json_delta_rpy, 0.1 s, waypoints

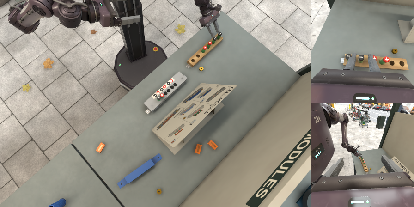R 305 -102 1369, 3 95 -32, 99 3 16, 110. L 328 384 939, 69 22 -68, 30 -95 0, 34. Base. Camera 808 -242 1976, -23 11 -97, 43 90 0

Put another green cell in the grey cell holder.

{"right": {"position": {"x": 0.2, "y": -0.2, "z": -0.2}}, "left": {"position": {"x": 10.5, "y": 3.4, "z": -43.1}, "rotation": {"roll": 0.2, "pitch": 0.0, "yaw": -0.3}}, "base": {"forward": 0.1, "left": 0.3, "turn_left": 0.0}}
